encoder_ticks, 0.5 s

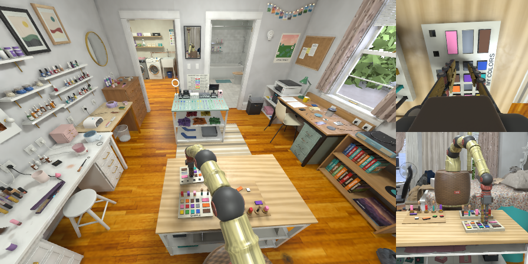R joints -3 68 17 49 0 46 -80, 790 42 46, 0 -1 -100, 99 -12 0, 35. Torso joints 387. Base. Camera 58 170 1092, 77 -20 -61, -25 -97 0
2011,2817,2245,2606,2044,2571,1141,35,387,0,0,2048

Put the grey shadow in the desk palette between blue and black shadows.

2040,2700,2301,2722,2042,2517,1156,34,387,0,0,2048
